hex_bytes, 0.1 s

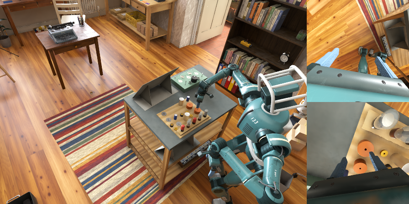R 448 1203 1210, 0 100 0, -30 0 -95, 67. L 384 1074 578, 0 100 -1, 8 1 100, 110. Base. Camera 1282, 4 70 71, 100 -5 0

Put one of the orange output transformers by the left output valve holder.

81385483880080280D638800800800800800800000800800800
